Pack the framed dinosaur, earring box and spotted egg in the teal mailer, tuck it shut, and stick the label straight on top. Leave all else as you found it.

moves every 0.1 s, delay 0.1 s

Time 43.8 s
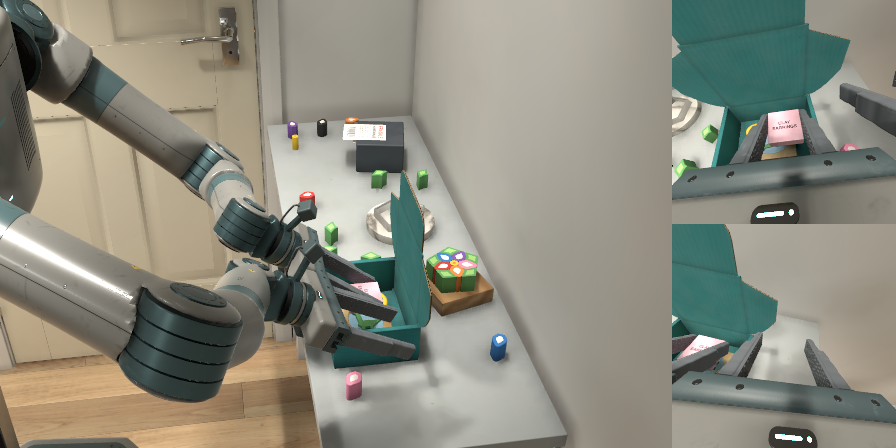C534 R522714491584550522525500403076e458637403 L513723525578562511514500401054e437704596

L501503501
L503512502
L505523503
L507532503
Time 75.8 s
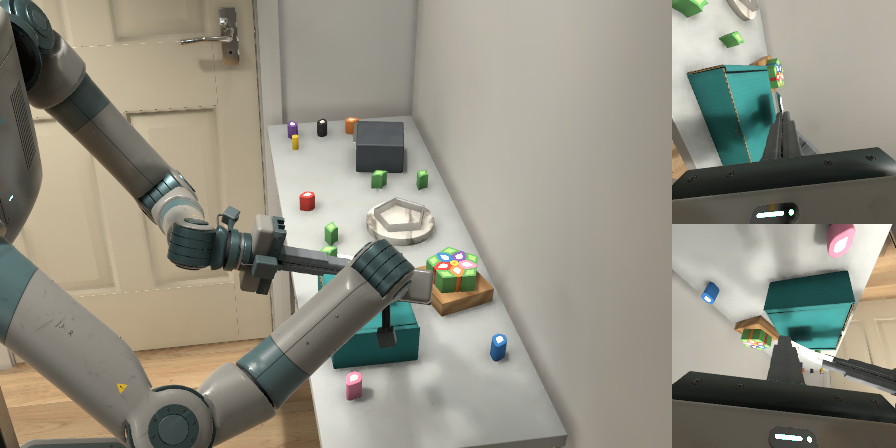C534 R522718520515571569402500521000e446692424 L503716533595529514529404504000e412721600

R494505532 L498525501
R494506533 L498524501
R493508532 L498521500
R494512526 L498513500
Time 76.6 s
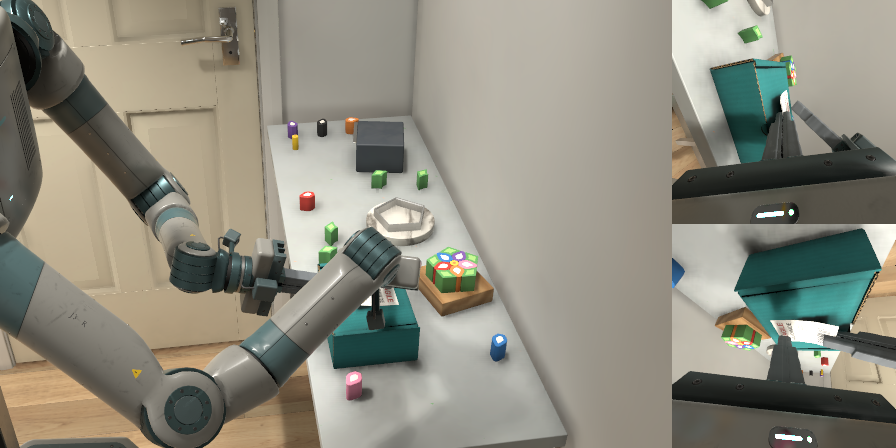C534 R519726537514571569402500521000e446696436 L502727533595529514529404504000e408722601

hold
R499504500
hold
hold
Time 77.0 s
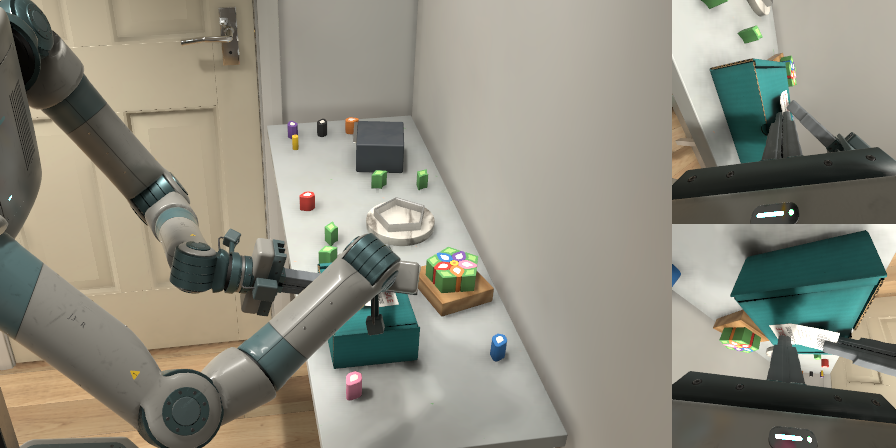C534 R519727537515570570402500521000e446697436 L502727533595529514529404504000e408722601

L499497500500500500514
L499495500
L499494500
L497496500
L490495499
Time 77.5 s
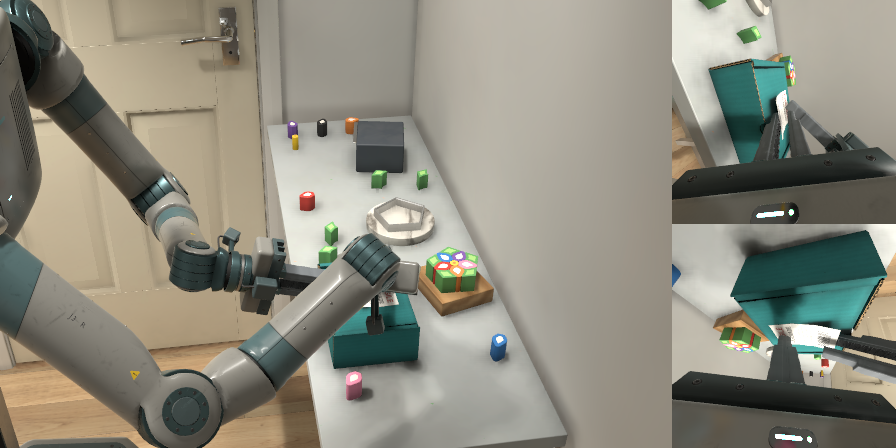C534 R519727537515570570402500521000e446697436 L502726533595529514529404504014e409722601

R498503500 L479493498
R494498500 L469489499
R489493499 L463485503500500500526e486505506
R480492497 L462481514e486502515
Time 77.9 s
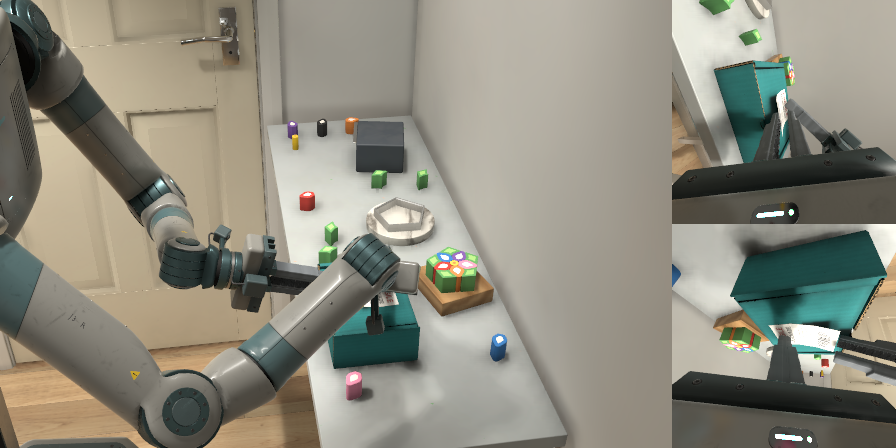C534 R519727537515570570402500521000e445697436 L497724532595529514529404504014e406724601

R474494496 L463477524
R477503497 L468479528
R485509499500499500500 L475482526
R494509499 L485488517
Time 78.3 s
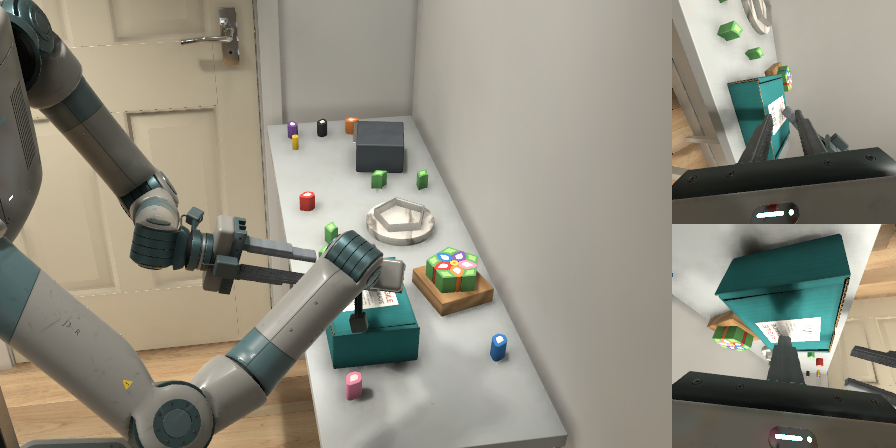C534 R512726536515571569402500521000e442699432 L485717538595530513529404504040e401724607

R497505499 L493494510
R495497499
R489492498
R480491497 L499499500500500499500
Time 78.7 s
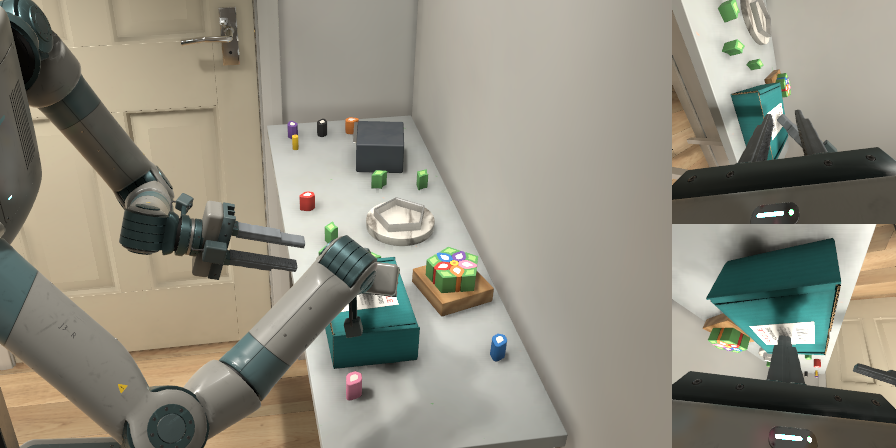C534 R511728536515570570402500520000e441700432 L482714543595530513529404504040e399724611

R474493497
R477503497
R485510498
R493510499
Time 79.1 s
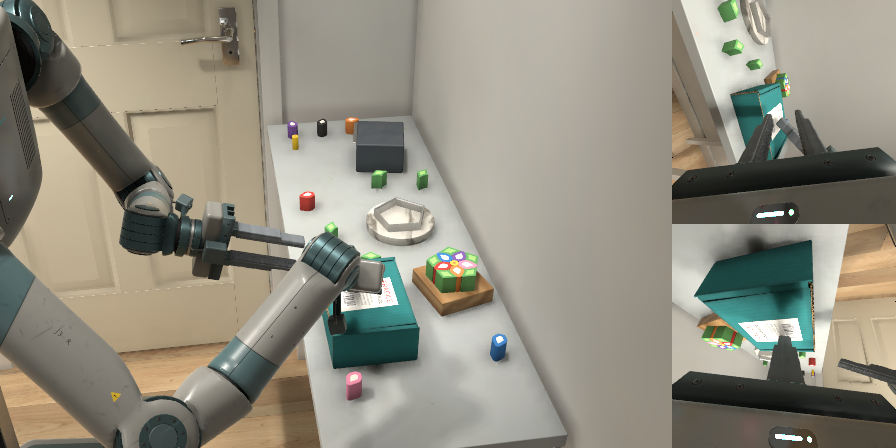C534 R504726535515571569402500520000e438701428 L481714543595529513529404504040e399724611

hold
hold
hold
R498489498 L498495509500500500520
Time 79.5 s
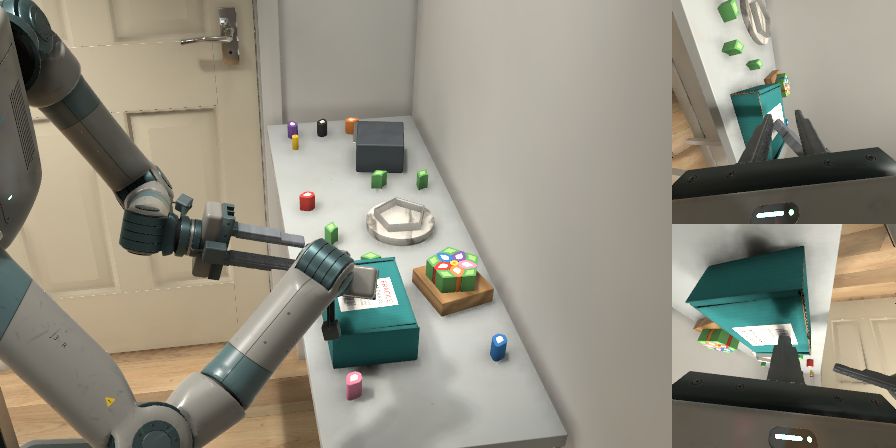C534 R503728535515570570402501520000e437702428 L481714543595529513528404504040e399724611

R498475495499500501540 L497490520
R500459483500500500540 L495483533e499489531
R500451469500500500540 L493478540e498485539
R500448457500500500527 L493478539e498484538
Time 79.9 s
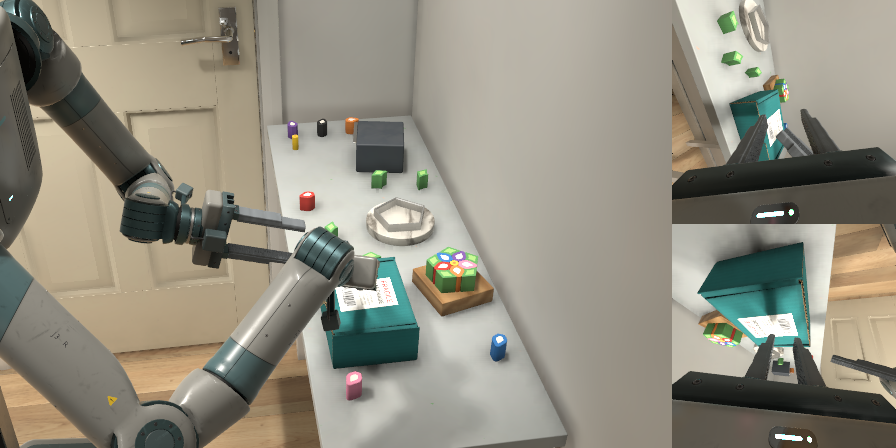C534 R503720532515571569402500520042e439700426 L481711550595529513529404504060e398722616

R499449453 L494482532
R499456458 L496489520
R499465466
R500478479
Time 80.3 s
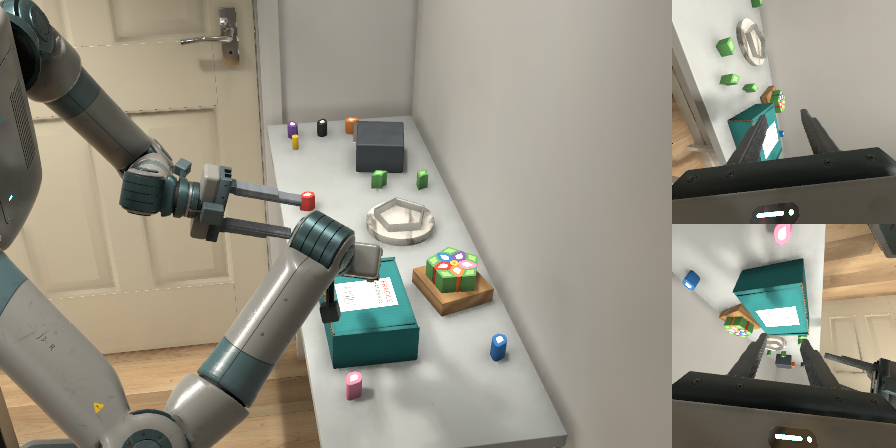C534 R503704517515571569402500521060e440692415 L479706560595529513529404504060e397718627

hold
R499496497 L499499501
hold
hold
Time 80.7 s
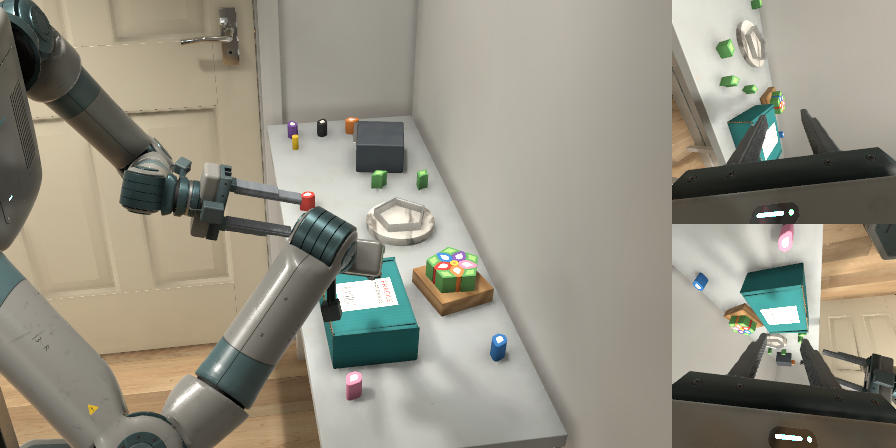C534 R503700513514571569402500520060e440689411 L479706560595529513529404504060e397717627

hold
hold
hold
hold
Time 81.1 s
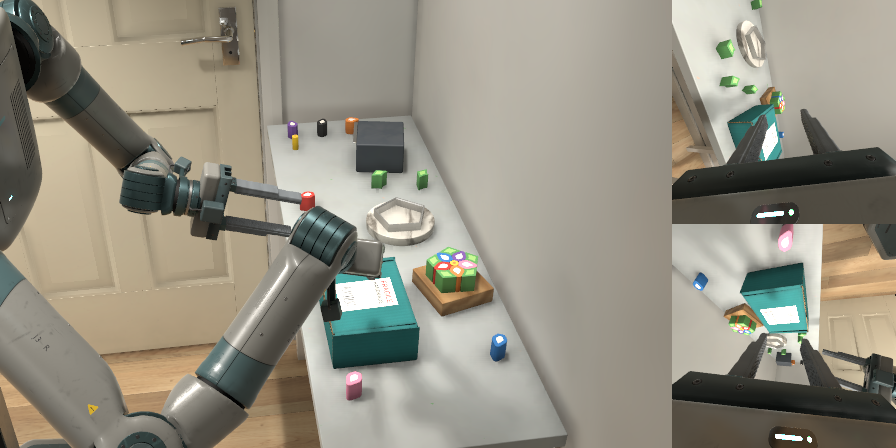C534 R503700513514571569402500520060e440689411 L479706560595529513529404504060e397717628

hold
hold
hold
hold
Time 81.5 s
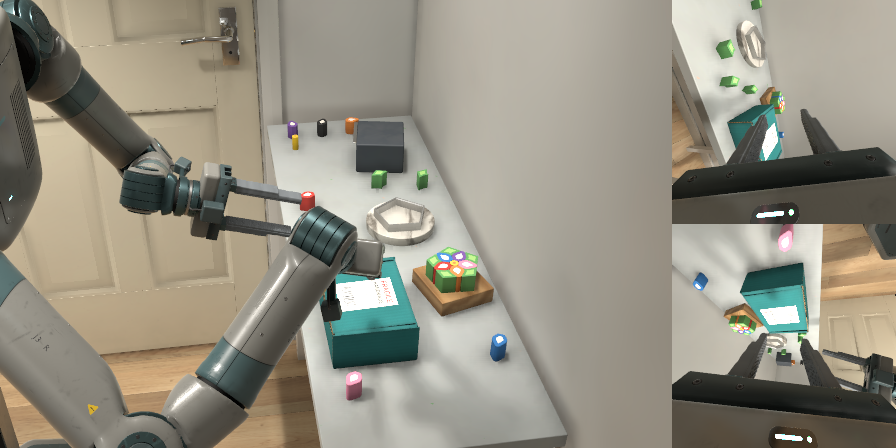C534 R503700513514571569402500520060e440689411 L479706560595529513529404504060e397717628

done
